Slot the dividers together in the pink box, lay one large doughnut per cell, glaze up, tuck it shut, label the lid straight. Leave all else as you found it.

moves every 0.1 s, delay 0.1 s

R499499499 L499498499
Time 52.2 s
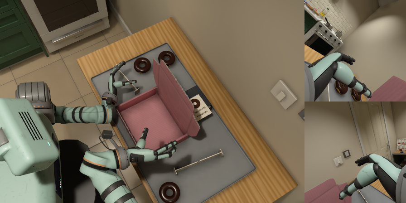C566 R504707317554538575584480449081t513490603i518589604m503590605e496693233 L476758402586486549550502413080t513510603i518411604m503411605e386797372

R498495499e495486498 L499495499e500498495
R497488499e485463496 L499488500e499493487
R496482499500500499500e481453495 L498483500500500499500e499487483
R497484499e482459497 L498485499e499486484
R500492499500500501500e487471498 L499492499e499491486
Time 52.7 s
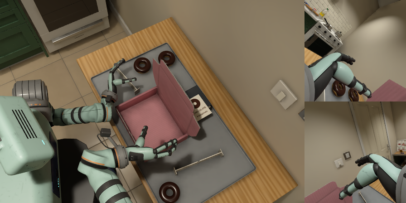C566 R504702317555537575584479449081t513490603i518589604m503590605e491680232 L476752402586486549550502413080t513510603i518411604m503411605e386794367

Re493486499 L500498499500500501500e500498491
L501500500e501501496
hold
R499498500
hold
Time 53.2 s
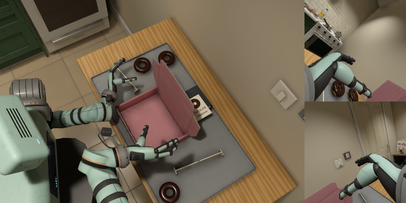C566 R505701317554537575584480449081t513490603i518589604m503590605e487672231 L476752402586487549550502413080t513510603i518411604m503411605e386792362

B501504505
B503514518
B505527535
B507538550
B509546559
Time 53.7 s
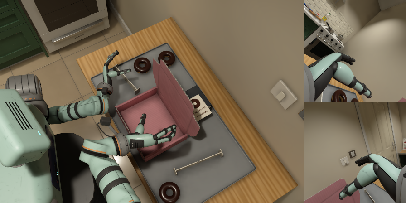C566 R503701331548537579588481456081t513490603i518589604m503590605e491672243 L468751414582486555556503417080t513510603i518411604m503411605e382792368

B509550563
B509548561
B508541553
B506532541
B503520526
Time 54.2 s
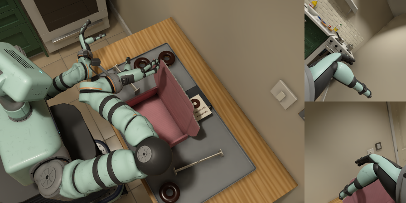C566 R490701383530538588595480476081t513490603i518589604m503590605e499672291 L438752455568487572573502432080t513510603i518411604m503411605e364792389

hold
hold
hold
hold
hold
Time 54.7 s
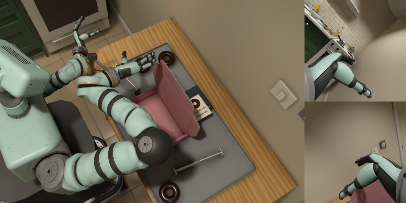C566 R488701386527537589596480479081t513490603i518589604m503590605e499672300 L433751457566486574575502434080t513510603i518411604m503411605e360792392

hold
hold
hold
hold
hold
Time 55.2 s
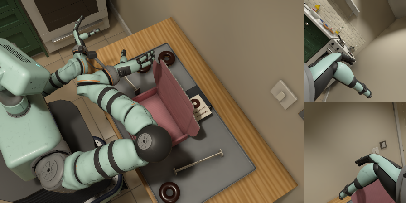C566 R487701387527537589596480479081t513490603i518589604m503590605e499672301 L433752459566486574575502434080t513510603i518411604m503411605e360792392

R503502496501501502500t500504501i500497501m500496500 L500499499502502501500e494499508
R507506493503503505500t500509501i500491501m500491500 L500500499505503503500e487497515
R512510489504504509500t500511501i500489501m500488500 L501500498508505504500
R516514484505506512500t500513500i500488500m500488500 L502500497511507506500
R519517481507507514500t500511500i500490500m500488500 L502500495513509507500
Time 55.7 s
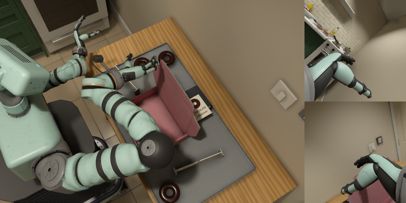C566 R492705383528536589596491474067t513500605i518579606m503579605e501674297 L434752458571483568570512430080t513510603i518411604m503411605e355791397

R521518480507507515500t500511500i500489500m500488500 L502499495514509507500
R520518480507507515500t500513500i500489500m500488500 L502500496514508508500
R519518480506508515500t500512500i500489500m500488500 L503500497514509508500
R519517481506508515500t500503500i500498500m500499500 L503500497514509508500
R518517482506508515500t501513497i500491498m500495499 L503499496514508508500
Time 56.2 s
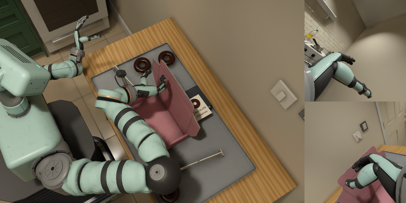C566 R504716373530532590589523461032t513517605i518562606m503561605e505682284 L436753455584479550554541427080t513510603i518411604m503411605e342784410

R516516481506508515500t500502500i500497500m500497500 L503499496514508508500
R515516481506509515500t500507499i500493499m500496499 L502499496514508509500
R514516482506509515500t501515496i500488497m500493498 L502499496514508509500
R513515483505509514500t500498500i500501500m500500501 L503499496514508509500
R512514483505510514500m500502501 L503499497514508509500
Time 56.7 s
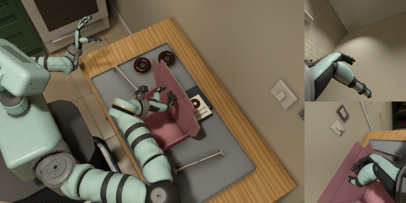C566 R513726363536531588571552453011t513530602i518551603m503556604e504689271 L438753453594483530534568435080t513510603i518411604m503411605e334775422

R511514484505510515500t499490502m500503501 L503499497514508508500
R509513484505510515500 L503499496514508509500
R508512484504511514500 L503498496513508509500
R506512485504511513500 L503498496513509509500
R505512486504511513500 L503498496514509509500e498472524
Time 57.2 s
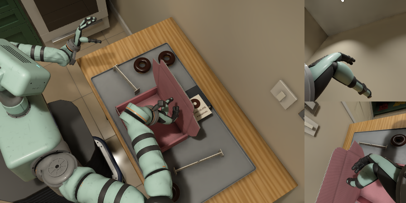C566 R519734354544534583544573447026t513520604i518558605m503559605e502692262 L441753450599494512511587452080t513510603i518411604m503411605e330763434

R505511486504512513500 L503498496514508509500e500473522
R504510486504512513500 L504498496513508509500e501474520
R503510487503512513500 L504498496513508509500
R502510488503513513500 L503498496514508509500
R502509488503513512500 L504498496514509509500
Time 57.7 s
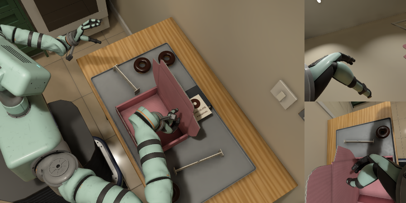C566 R522741347553540575511584447026t513520604i518558605m503559605e500693257 L443754448599510496489597477080t513510603i518411604m503411605e330748445

R501509488503513512500 L504497496513509509500
R501509489503513512500 L504497495513508509500
R501508489503514512500 L504498495514508509500
R500508489503514511500 L504498495514508510500
R500508490503514511500 L504497495513508510500
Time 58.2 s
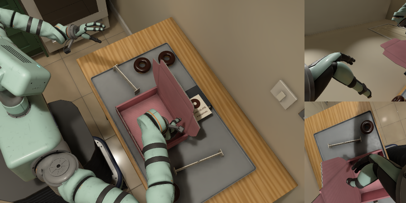C566 R523747340561549562478586454026t513520604i518558605m503559605e499693255 L445754446594530486470595506080t513510603i518411604m503411605e333732454

R500507490503514511500 L504497495513509509500
R500507490503514511500 L504498495514509509500
R501507491503514511500 L504498494514508509500
R501507491503514510500 L504497494513508509500
R501507491502515510500 L504497494513508509500
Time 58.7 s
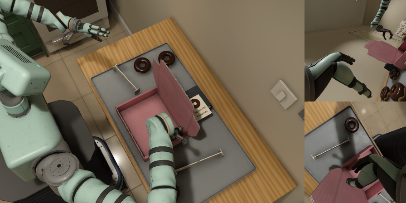C566 R523752335565559548449581469026t513520604i518558605m503559605e499694253 L448755443584551482457583536080t513510603i518411604m503411605e339716459

R501507491502515511500 L504498494514508509500
R501507492502514510500 L504498494514508509500
R502507492502515510500 L504497494514508509500
R502507492503515510500 L504497494515507509500
R503507492503515510500 L504498494515507509500
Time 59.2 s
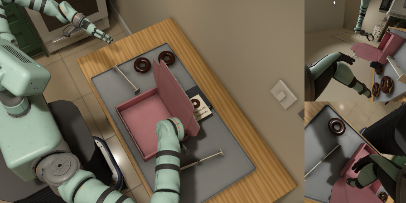C566 R524757330563571532428569491026t513520604i518558605m503559605e498695252 L450755440571569486452562563080t513510603i518411604m503411605e345705460

R503507493502515510500 L504498493514507509500
R503507493502515510500 L504498493514507509500
R504507493502515510500 L503498494515506509500
R505507492502515510500e500501499 L503498494515506509500
R505507492502515509500 L504498494514505509500
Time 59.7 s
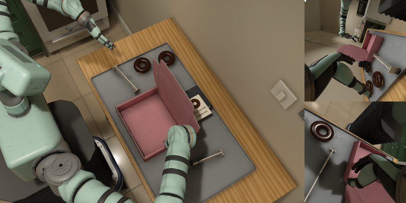C566 R527763326556581517417553516026t513520604i518558605m503559605e498697251 L453755438558582500453533582080t513510603i518411604m503411605e349701461

R506507493502515509500 L503498495513504508500
R507508493502515510500 L502498496510503506500
R507507493502515510500 L501499497506502504500
R507507494502514509500 L500499499503501502500
R507507494502515509500
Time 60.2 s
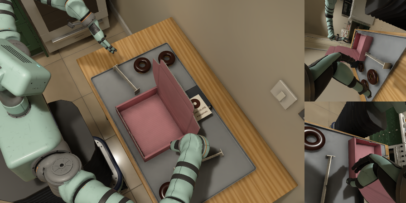C566 R530768322543590506417536543026t513520604i518558605m503559605e498699251 L454755436548587512456512589080t513510603i518411604m503411605e355701463

R508507493503515510500
R509507493503515510500
R509508493502515509500
R509508493501515509500
R510507494502515510500
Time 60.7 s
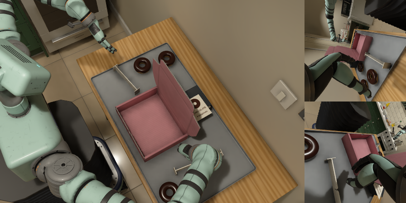C566 R535773318525597500428519567026t513520604i518558605m503559605e499702251 L454755436548587512456512589080t513510603i518411604m503411605e355701463

R510507494502515510500e504506505
R510507494502515509500e504506505
R510505495502514509500e503508504
R507504495501513509500e503511503
R505503497501511508500e502512502
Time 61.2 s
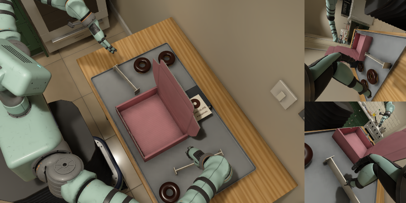C566 R540777315506600499448504585026t513520604i518558605m503559605e501706253 L454755436548587512456512589080t513510603i518411604m503411605e355701463

R502506498501507504500e502512501 L499499499
R500509499501503501500e501511500
hold
R499500500500500500500
hold
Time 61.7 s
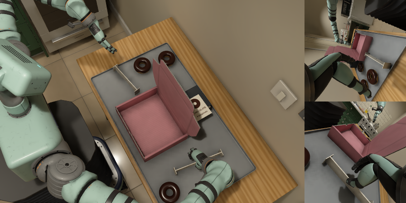C566 R541781315500600500456500590026t513520604i518558605m503559605e501711253 L454755436548587512456512589080t513510603i518411604m503411605e355701463

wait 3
R499498499 L499498500
R499497499 L498497500
hold
hold
L499499499
hold
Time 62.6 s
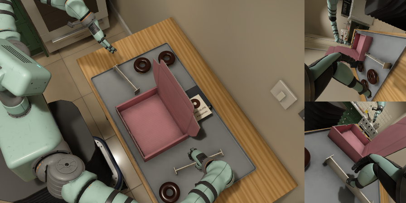C566 R541780315500600500456500590026t513520604i518558605m503559605e501711253 L454755436548587512456512589080t513510603i518411604m503411605e355701463

R499501500
R500506501
R501510501e502512504
R500512501e501516502
R499513500e501515502
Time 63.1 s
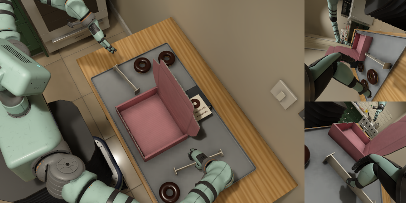C566 R542784315500600500456500590026t513520604i518558605m503559605e502714253 L454755436548587512456512589080t513510603i518411604m503411605e355701463

R500511499e501512502
R499506500e501508502
Re500504501
R499499500
hold
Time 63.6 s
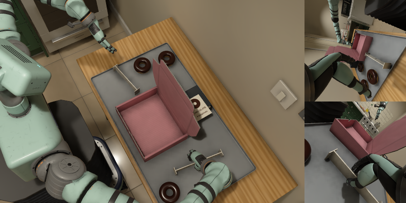C566 R542789315500600500456500590026t513520604i518558605m503559605e502719253 L454755436548587512456512589080t513510603i518411604m503411605e355701463

hold
Rt500504500i500496500m500495500
hold
Rt500504500i500496500m500495500
Rt500504500i500496500m500495500
Ri500496500m500495500
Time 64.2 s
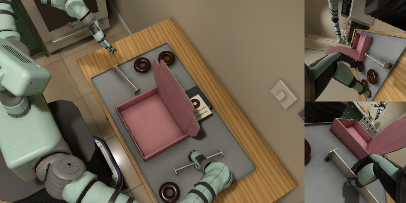C566 R542789315500600500456500590018t513523604i518555605m503554605e502719254 L454755436548587512456512589080t513510603i518411604m503411605e355701463

Rt500503500i500496500m500495500
Rt500503500i500496500m500495500
Rt500504500i500496500m500495500
Rt500504500i500495500m500495500
Rt500504500i500495500m500495500
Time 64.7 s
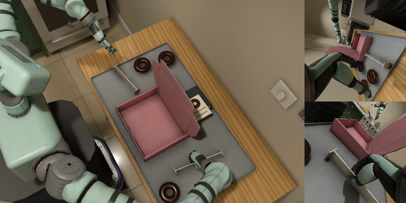C566 R542789315500600500456500590007t513528604i518549605m503546606e502719254 L454755436548587512456512589080t513510603i518411604m503411605e355701463

Rt500504500i500495500
Rt500501500m500499499
Rt500504499i500498499m500498499
Rt501508497i499496498m500497498
hold
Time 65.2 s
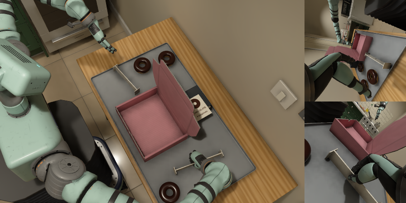C566 R542789315500600500456500590000t513530605i518544606m503543605e502719254 L454755436548587512456512589080t513510603i518411604m503411605e355701463

Rt501509497i500495498m500496498
Rt500508498
Ri500495498
hold
R499494499
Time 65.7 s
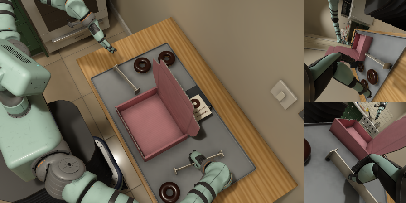C566 R542789315500600500456500590000t513532604i518544605m503542605e502719254 L454755436548587512456512589080t513510603i518411604m503411605e355701463

R499486499e498498497
R498477500500502500500e497496494
R496470501500504500500
R492469503499509501500
R486474507499514503500
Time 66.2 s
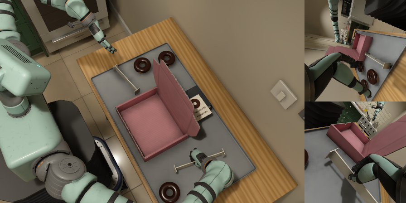C566 R541780315500600500459500591000t513532605i518544605m503542605e500716251 L454755436548587512456512589080t513510603i518411604m503411605e355701463

R482481511500516503500
R480487513499517503500
R478490515499518503500
R476491517499517503500
R475492519499517503500
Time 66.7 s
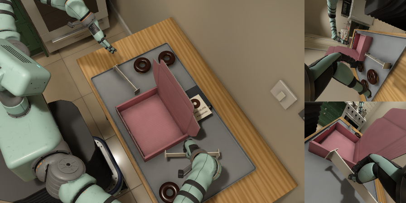C566 R532771322495600498489501599000t513532605i518544605m503542605e496707245 L454755436548587512456512589080t513510603i518411604m503411605e355701463

R475493520499518503500
R475493523498518502500
R474494525498517501500
R474495526499517500500e508494514
R475495526499518499500e511496519
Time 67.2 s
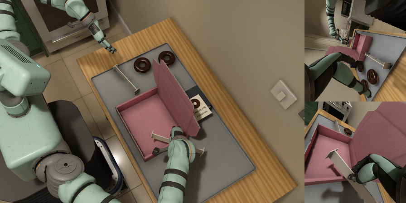C566 R518768334490600497522505597000t513532605i518544605m503542605e496703246 L454755436548587512456512589080t513510603i518411604m503411605e355701463

R476495527499518499500e514499522
R478497528499518498500
R479499528499518498500
R481500526500519497500
R483502525501519497500
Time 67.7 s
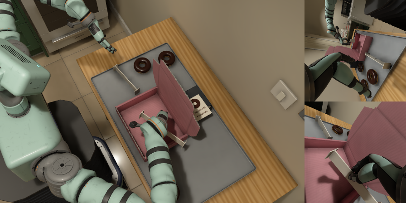C566 R505767350493600498553506585000t513532605i518544605m503542605e504703259 L454755436548587512456512589080t513510603i518411604m503411605e355701463

R484503523501518497500
R486504520500517497500
R489504516501516496500
R493505510501512497500
R497507504500507499500
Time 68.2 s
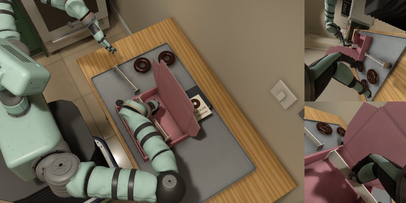C566 R498769362499600500578501562000t513532605i518544605m503542605e510706281 L454755436548587512456512589080t513510603i518411604m503411605e355701463

R499506500500503500500
hold
hold
hold
R499499499
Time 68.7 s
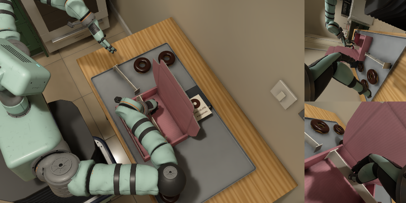C566 R497772364500600500582500557000t513532605i518544605m503542605e511708285 L454755436548587512456512589080t513510603i518411604m503411605e355701463

hold
Rt500509497m501497499
hold
R500499498
hold
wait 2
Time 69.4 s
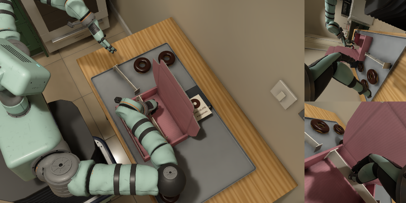C566 R497772364500600500582500557000t513532604i518544605m504543606e511708285 L454755436548587512456512589080t513510603i518411604m503411605e355701463

R499500499500501498500
R499503499500501496500
R499510498499501495500
R499516498499501496500
R499521498
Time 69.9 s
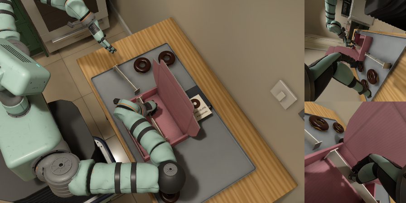C566 R497776363505600499583496556000t513532604i518544605m504543606e511710287 L454755436548587512456512589080t513510603i518411604m503411605e355701463

R499523498500500499500e500516505
R499520499
R500514499
R499510499
R499507499
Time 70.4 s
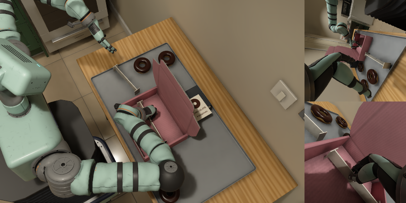C566 R497786363507600499583495556000t513532604i518544605m504543606e511718290 L454755436548587512456512589080t513510603i518411604m503411605e355701463

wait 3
R499499499
Rt500506498i500497499 L500498499
Rt500502500i500499500m500499500 L503495501
Rt500499500i500501500m500501500 L508490504
Rt500499500i500501500m500501500 L514485507
